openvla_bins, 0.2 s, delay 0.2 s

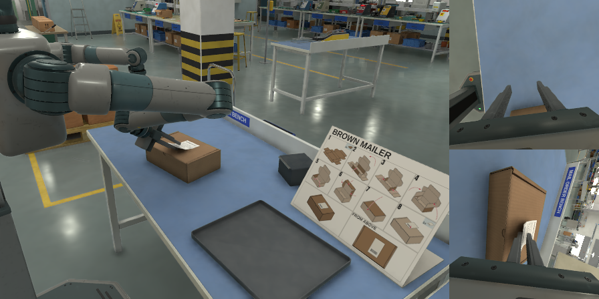R -193 -17 1358, 54 32 78, 44 -90 6, 12. L -376 -159 1570, -1 90 43, 73 -28 62, 70. Base. Camera 684, 1 -90 -43

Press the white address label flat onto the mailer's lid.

125 126 123 128 128 128 25 128 128 128 128 128 128 139 128 128 128
